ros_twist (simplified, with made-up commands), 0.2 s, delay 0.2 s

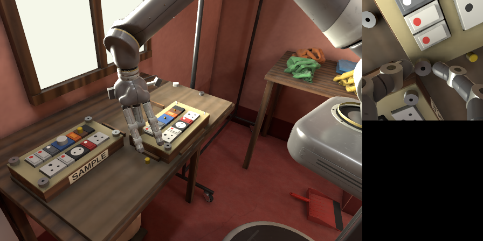R 562 327 93, -5 -4 -100, -98 20 4, 28, tips 0 -27 176, 30 125 157, 0 24 178, -30 122 159. Camera 4 662 566, 59 -57 -57, -66 -75 7

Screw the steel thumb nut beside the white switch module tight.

twist: {linear: {x: -0.002, y: 0.005, z: -0.001}, angular: {x: 0.00, y: 0.00, z: -0.05}}
gripper: {position: 0.007}
thumb: {thumb_x: 0.000, thumb_y: -0.017, thumb_z: 0.000}
index: {index_x: 0.000, index_y: 0.000, index_z: 0.000}
middle: {middle_x: 0.000, middle_y: 0.000, middle_z: 0.000}
ring: {ring_x: 0.000, ring_y: 0.000, ring_z: 0.000}
